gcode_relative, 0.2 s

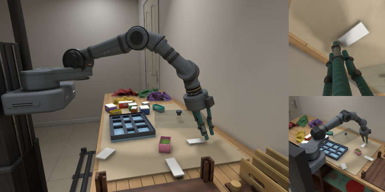R 745 -128 48, 32 -2 -95, -94 9 -32, 29. Base. Camera 355 -786 396, 17 96 -23, 98 -18 -3

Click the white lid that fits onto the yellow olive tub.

G91 G1 X-8.5 Y-1.7 Z7.5 A1.6 B4.1 C-5.6 S41.1
